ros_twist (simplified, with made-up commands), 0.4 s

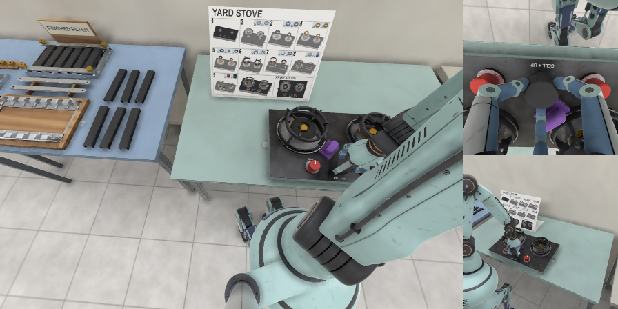R 118 -260 83, 1 0 -100, 75 66 0, 46, tips 0 -30 146, 27 16 146, -27 16 146. Base. Head -17 66. Camera 32 192 664, 39 -12 -91, -30 -96 0

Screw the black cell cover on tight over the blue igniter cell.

twist: {linear: {x: 0.001, y: 0.000, z: -0.023}, angular: {x: 0.00, y: 0.00, z: 0.00}}
gripper: {position: 0.031}
thumb: {thumb_x: 0.000, thumb_y: 0.000, thumb_z: 0.000}
index: {index_x: 0.000, index_y: 0.000, index_z: 0.000}
middle: {middle_x: 0.000, middle_y: 0.000, middle_z: 0.000}
cmd_vel: {linear: {x: 0.000, y: 0.000}, angular: {z: 0.000}}
head: {pan: 0.00, tilt: 0.00}
